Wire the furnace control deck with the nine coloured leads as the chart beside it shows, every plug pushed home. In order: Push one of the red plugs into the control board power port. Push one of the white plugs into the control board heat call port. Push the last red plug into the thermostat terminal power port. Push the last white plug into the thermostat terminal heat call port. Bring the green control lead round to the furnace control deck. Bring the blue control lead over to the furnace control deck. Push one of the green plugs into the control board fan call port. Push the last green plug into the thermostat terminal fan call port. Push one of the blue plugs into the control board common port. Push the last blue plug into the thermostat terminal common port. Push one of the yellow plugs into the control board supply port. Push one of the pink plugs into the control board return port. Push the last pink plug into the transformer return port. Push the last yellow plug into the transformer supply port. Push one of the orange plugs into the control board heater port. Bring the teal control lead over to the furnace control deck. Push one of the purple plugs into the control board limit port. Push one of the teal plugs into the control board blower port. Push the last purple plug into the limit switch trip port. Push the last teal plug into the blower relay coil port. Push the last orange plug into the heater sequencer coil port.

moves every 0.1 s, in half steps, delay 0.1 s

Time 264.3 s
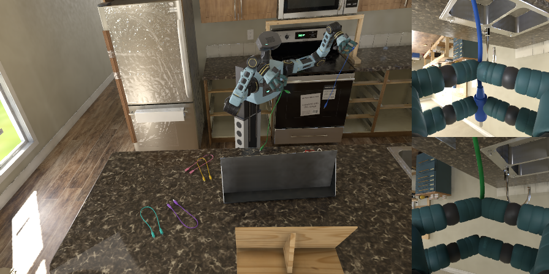C532 R592659611568558456555499584000t519496608i519506608m481504604r481495605e523696645 L726659734538558427589500546000t519504607i519494610m481490607r481510607e699693813

B505504500
Ri500480481 B504504500
B503504500
B503503500
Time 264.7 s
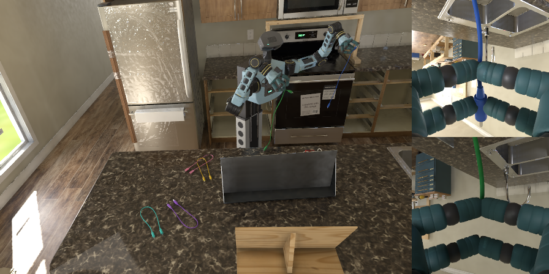C532 R595659611569558456555499584000t519496608i519506608m481504604r481495605e526696645 L729659733538558427589500546000t519504607i519493610m481490607r481510607e702693813

B502502500
Lr500482484 B502502500
hold
hold
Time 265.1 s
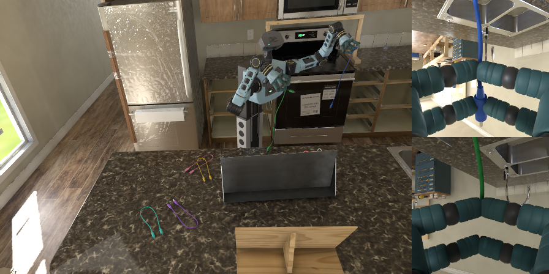C532 R596659611569558456555499584000t519496608i519506608m481504604r481495605e527696645 L730659734538558427589500546000t519504607i519493610m481490607r481510607e703693813

hold
hold
hold
hold
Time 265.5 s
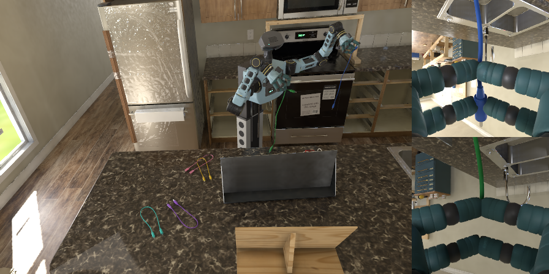C532 R596659611569558456555499584000t519496608i519506608m481504604r481495605e527696645 L730659734538558427589500546000t519504607i519493610m481490607r481510607e704693813

hold
hold
E496501
E476507
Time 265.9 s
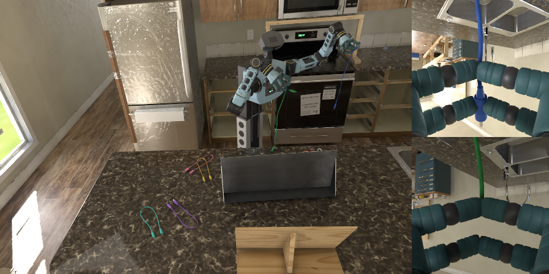C532 R596659611569558456555499584000t519496608i519506608m481504604r481495605e527696645 L731659733538558427589500546000t519504607i519493610m481490607r481510607e704693813

E447516
E422524
E415526
E430521
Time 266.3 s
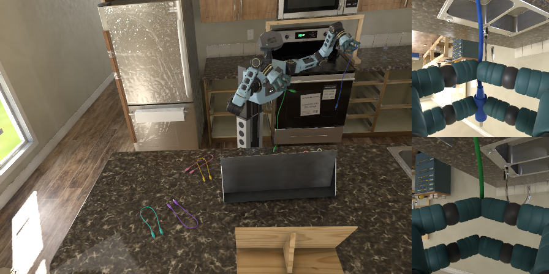C532 R596659611569558456555499584000t519496608i519506608m481504604r481495605e527696645 L730659734538558427589500546000t519504607i519494610m481490607r481510607e704693813

hold
hold
Rr500515486
hold
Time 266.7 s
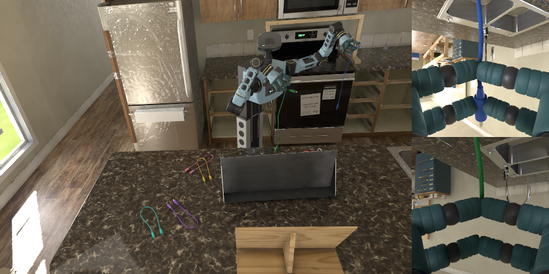C532 R596659611569558456555499584000t519496608i519506608m481504604r481495605e527696645 L730659734538558427589500546000t519504607i519494610m481490607r481510607e704693813

hold
Rm500487489
hold
hold
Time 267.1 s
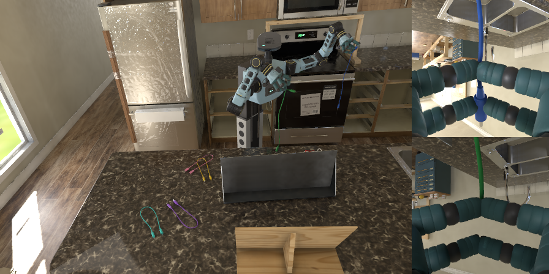C532 R596659611569558456555499584000t519496608i519506608m481504604r481495606e527696645 L730659734538558427589500546000t519504607i519494610m481490607r481510607e704693813

hold
hold
hold
hold
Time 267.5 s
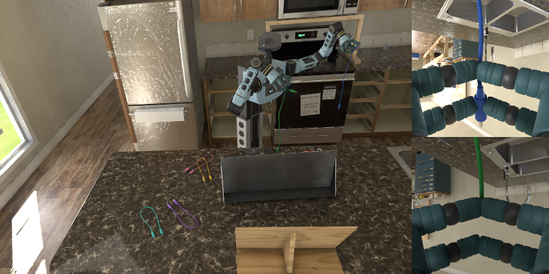C532 R596659611569558456555499584000t519496608i519506608m481504604r481495606e527696645 L730659734538558427589500546000t519504607i519494610m481490607r481510607e704693813

hold
hold
hold
hold
